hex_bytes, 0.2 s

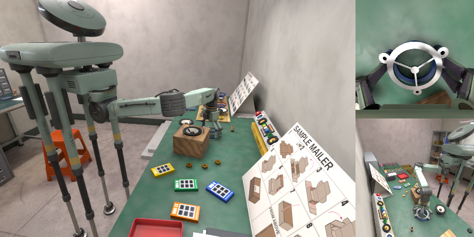R 186 521 986, 0 100 0, 52 0 -85, 120. Base. Camera 533, -1 40 92, 100 2 0

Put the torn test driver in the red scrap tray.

7FB8036D0800800800008800800800
